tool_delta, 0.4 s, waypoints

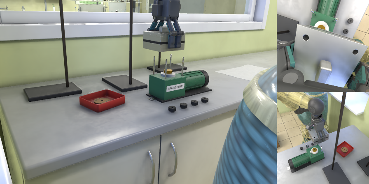R 92 108 847, -1 100 0, 56 0 -83, 96. Camera 320, 1 32 95, 100 -2 0

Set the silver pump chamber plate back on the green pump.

R547478519501501500490
